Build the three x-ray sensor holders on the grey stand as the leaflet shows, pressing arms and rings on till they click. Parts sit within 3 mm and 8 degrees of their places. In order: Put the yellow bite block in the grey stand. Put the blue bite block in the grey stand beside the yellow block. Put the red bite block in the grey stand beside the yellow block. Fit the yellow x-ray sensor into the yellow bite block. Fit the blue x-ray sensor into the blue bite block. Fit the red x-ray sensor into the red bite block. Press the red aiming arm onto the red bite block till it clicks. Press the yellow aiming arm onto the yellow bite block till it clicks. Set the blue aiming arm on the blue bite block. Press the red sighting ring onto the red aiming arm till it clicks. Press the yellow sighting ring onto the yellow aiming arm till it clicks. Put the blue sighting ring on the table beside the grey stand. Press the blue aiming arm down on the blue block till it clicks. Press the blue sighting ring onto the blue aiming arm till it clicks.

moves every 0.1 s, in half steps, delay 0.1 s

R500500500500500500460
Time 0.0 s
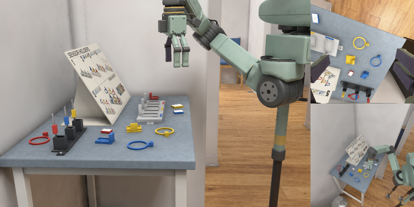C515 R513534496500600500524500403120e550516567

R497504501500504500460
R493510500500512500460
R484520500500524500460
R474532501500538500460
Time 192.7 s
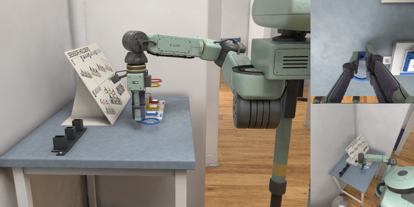C515 R482577504500600500509500600012e565532536

R499452537
R500438556
R502428571
R500424582
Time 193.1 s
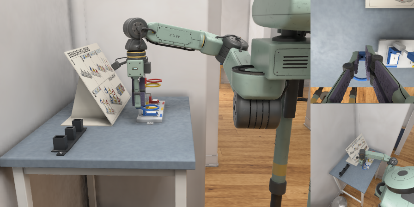C515 R482566514500600500509500600012e567529535

R499426583501498498500
R500434574
R501448561
R502466540502500501500
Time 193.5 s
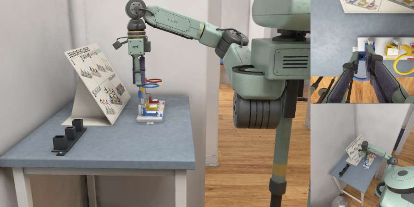C515 R482551530501600499509501600012e566524533

R499480525
R498490511
R500496504
hold
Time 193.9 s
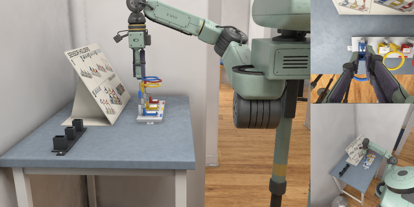C515 R482547535500600500508500600012e565522533

hold
hold
R500504500
R500508500
R499510502
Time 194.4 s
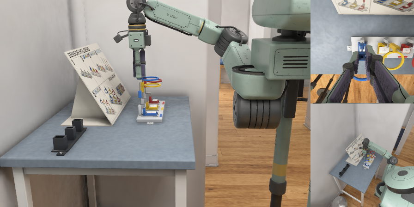C515 R483547535500600500509500600012e565522533

R500512500
R500512500
R500510500
R500508500
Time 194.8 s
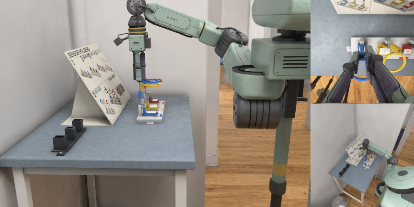C515 R483550535500600500509500600012e566524533

R500506500
hold
hold
hold
R500508500
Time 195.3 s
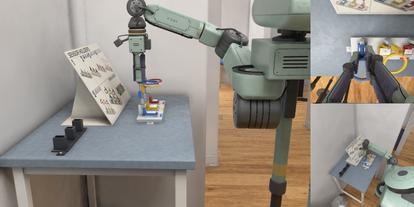C515 R483551535500600500509500600012e566524533

R500518500
R500526500e510500499
R500530500e515488495
R500526500e514492496
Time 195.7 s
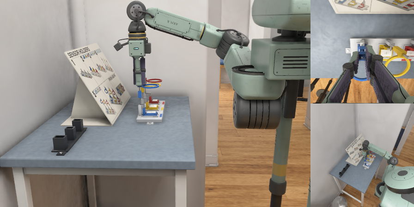C515 R482555535500600500509500600012e567525534

R500520500
R500516500
R500516500
R500520500
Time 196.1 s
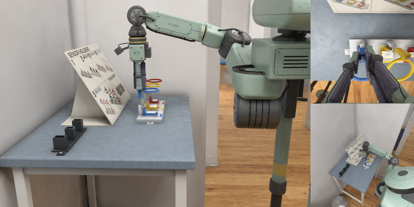C515 R483558535500600500509500600012e569524533

R500526500
R499530502
R499532502
hold
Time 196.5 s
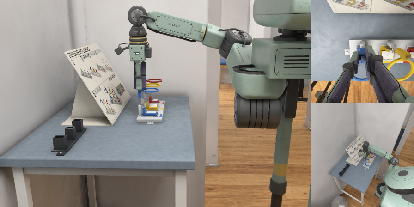C515 R483558535499600501509500600012e569524533

hold
R499522502
R500516500
R500508500500500500500
R500500500500500500512
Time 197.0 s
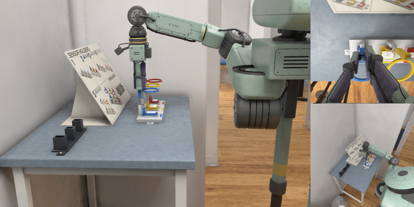C515 R483558535499600501509499600012e569524533

hold
R500498500500500500500
hold
hold
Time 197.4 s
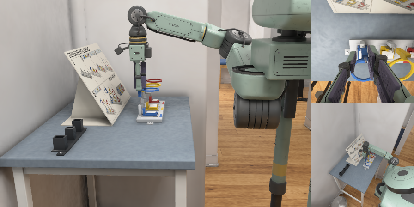C515 R483558535499600501509500600025e569524533

R498494499
R497486501
R492470502
R487458502e476492497
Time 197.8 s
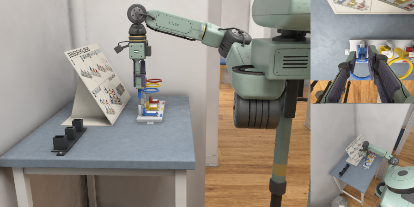C515 R482556535499600500509500600024e569523533

R487462499e475496499
R488474500
hold
R500496500
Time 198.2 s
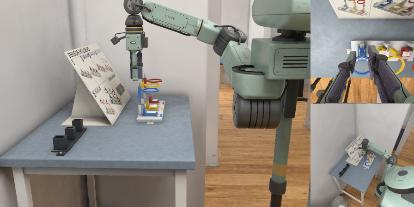C515 R479548535499600500509500600025e564521532

R500500500
hold
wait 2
R507494500500500500540
R514486499500500500540e505508503
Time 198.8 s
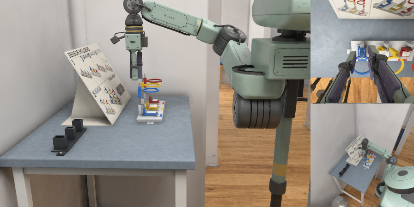C515 R480548535499600500509500600025e564521532

R527472497500500500540
R536464498500500500540
R543458498500500500534e526492495
R532470498
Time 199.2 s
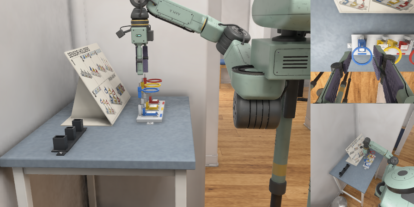C515 R486542535499600501509499600049e567521532

R513486498
hold
hold
hold
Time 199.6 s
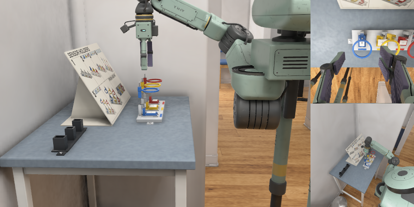C515 R489539535499600501509500600070e569520531

hold
hold
hold
hold
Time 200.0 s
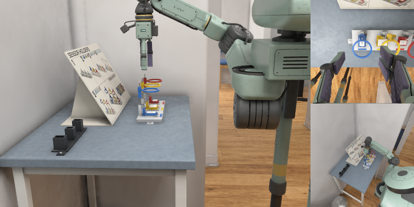C515 R489539535499600500509500600070e569520531

hold
hold
hold
hold
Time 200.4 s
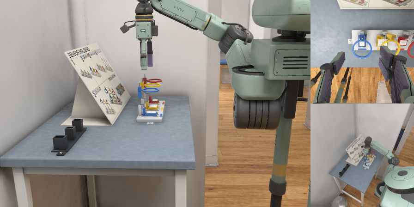C515 R489539535499600500509500600070e569520531

done
